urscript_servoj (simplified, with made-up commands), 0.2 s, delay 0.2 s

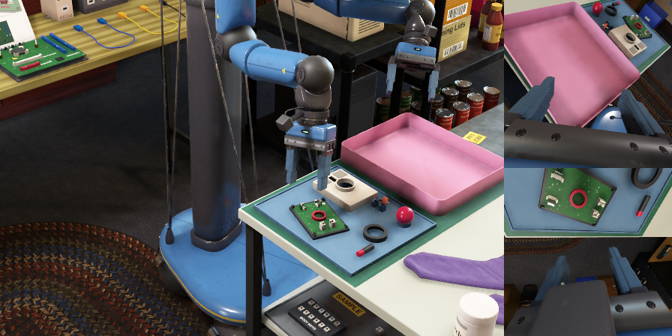R joints 28 -6 112 -12 -92 -118, 390 -422 133, 12 -31 -94, 99 -1 13, 61. L joints 0 -10 105 49 -78 114, 431 60 133, 25 -74 -62, -91 -41 13, 94. Torso joints 751. Base. Camera 1014 -1709 1093, -42 72 -55, 86 51 0
right: servoj([0.4897, -0.1025, 1.9582, -0.2096, -1.5978, -2.0620])
right: rq_move(88)
left: servoj([-0.0012, -0.1814, 1.8267, 0.8493, -1.3667, 1.9906])
left: rq_move(0)
set_torso([0.751])
set_base([0.000, 0.000, 0.0000])

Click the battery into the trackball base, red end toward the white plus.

right: servoj([0.3103, 0.1638, 1.4963, -0.4274, -1.5533, -1.6866])
right: rq_move(172)
left: servoj([-0.0013, -0.1811, 1.8258, 0.8497, -1.3667, 1.9902])
